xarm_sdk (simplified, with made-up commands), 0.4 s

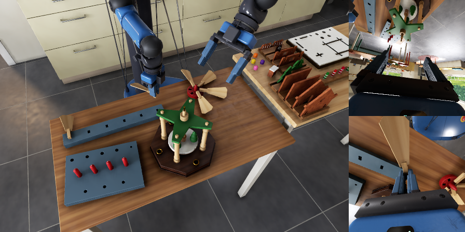R 330 -324 815, -2 -2 -100, -18 98 -2, 11. L 592 -310 1076, -6 -69 -72, 100 -9 0, 94. Base. Camera 836 -761 1512, -41 45 -79, 75 66 -1
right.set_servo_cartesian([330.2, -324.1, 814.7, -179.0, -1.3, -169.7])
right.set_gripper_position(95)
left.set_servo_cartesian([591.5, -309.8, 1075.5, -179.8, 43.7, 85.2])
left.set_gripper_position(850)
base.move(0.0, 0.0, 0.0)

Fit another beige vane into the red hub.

right.set_servo_cartesian([362.4, -230.2, 797.1, -179.5, -1.3, -158.8])
right.set_gripper_position(0)
left.set_servo_cartesian([591.6, -309.9, 1075.5, -179.8, 43.7, 85.2])
base.move(0.2, 0.1, 0.0)
